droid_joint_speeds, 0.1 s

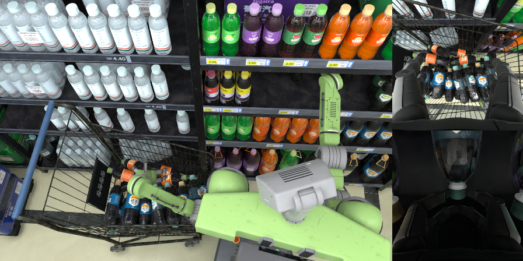R joints -10 41 47 23 9 -24 -86, 900 -51 1278, 98 19 0, -19 98 0, 22, tips 18 -18 145, 18 20 146, -18 5 141, -18 -5 141. L joints 91 5 12 116 107 -160 102, 209 586 952, 53 16 -83, 20 -98 -6, 126, tips 18 74 147, 18 -74 147, -18 -74 147, -18 74 147. Torso joints 715. Base. Camera -257 151 2432, 44 17 -88, 27 -96 -5

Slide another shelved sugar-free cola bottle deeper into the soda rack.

[-0.02, 0.02, -0.03, -0.01, -0.05, 0.02, 0.04, 0.94, 0.000, 0.000, 0.000, 0.000, 0.000, 0.000, 0.000, 0.000, 0.000, 0.000, 0.000, 0.000, -0.01, 0.00, -0.01, 0.00, -0.02, 0.01, -0.01, 0.00, 0.000, 0.000, 0.000, 0.000, 0.000, 0.000, 0.000, 0.000, 0.000, 0.000, 0.000, 0.000, 0.000, 0.000, 0.000, 0.00]
